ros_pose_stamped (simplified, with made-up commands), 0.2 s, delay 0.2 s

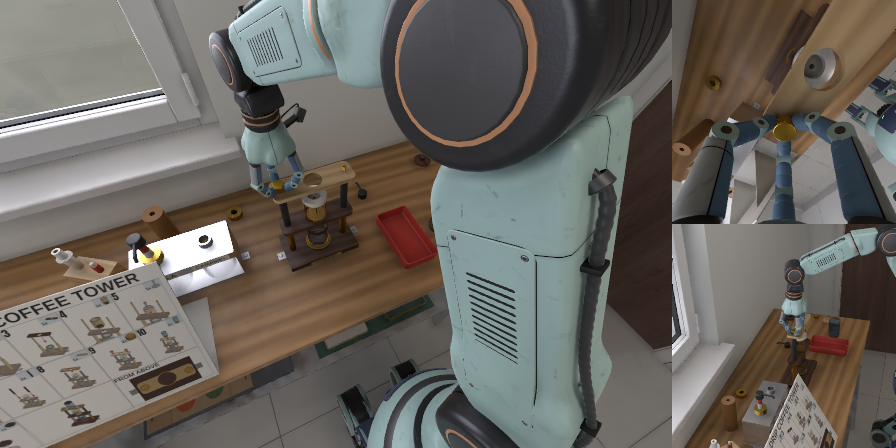R 466 128 276, 0 0 -100, -100 -3 0, 21, tips 0 -18 146, 17 9 146, -15 9 147. Base. Camera 41 181 713, 53 -23 -81, -40 -92 0
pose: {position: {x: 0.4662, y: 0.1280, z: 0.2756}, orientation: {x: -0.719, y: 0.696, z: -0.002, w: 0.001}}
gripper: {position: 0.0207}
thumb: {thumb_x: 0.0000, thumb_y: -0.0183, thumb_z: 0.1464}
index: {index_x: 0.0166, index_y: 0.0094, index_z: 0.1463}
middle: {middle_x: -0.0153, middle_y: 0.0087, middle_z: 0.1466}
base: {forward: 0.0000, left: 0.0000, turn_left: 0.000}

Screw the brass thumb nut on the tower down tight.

pose: {position: {x: 0.4664, y: 0.1280, z: 0.2762}, orientation: {x: -0.389, y: 0.921, z: -0.002, w: 0.000}}
gripper: {position: 0.0057}
thumb: {thumb_x: 0.0000, thumb_y: -0.0063, thumb_z: 0.1402}
index: {index_x: 0.0000, index_y: 0.0007, index_z: 0.1372}
middle: {middle_x: 0.0002, middle_y: 0.0002, middle_z: 0.1373}
base: {forward: 0.0000, left: 0.0001, turn_left: 0.000}
